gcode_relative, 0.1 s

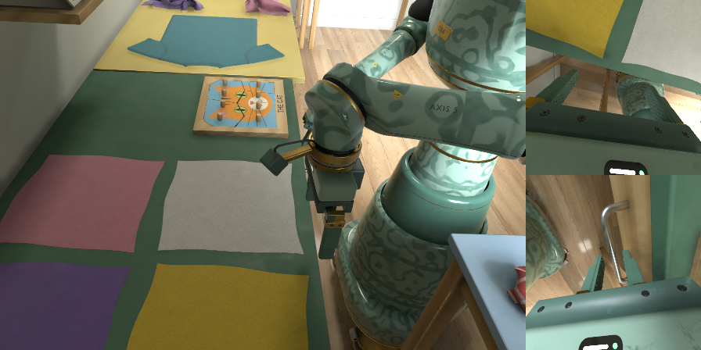R 366 -48 694, 34 -2 -94, 94 -6 34, 31. L 438 351 863, -1 0 -100, 0 -100 0, 110. Base. Camera 577 760 1307, -9 -76 -65, -100 7 5

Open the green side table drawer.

T1 G91 G1 X0.2 Y0.2 Z-1.9
